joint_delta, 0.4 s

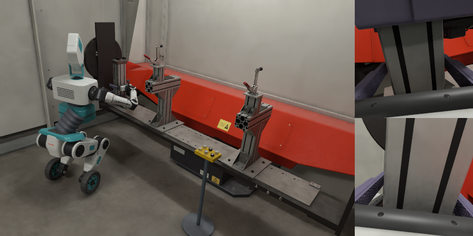R joints 60 27 -55 70 -40 42 -80, 634 28 221, 28 96 0, 96 -28 1, 128. L joints 50 28 -73 93 -42 -27 -83, 642 -31 129, 83 -56 2, -56 -83 0, 128. Torso joints 39. Base. Camera -1537 -1503 1043, 85 33 -41, 39 -92 7

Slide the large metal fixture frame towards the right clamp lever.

R510485506458514570482500 L454482624416377764575500 B500500500
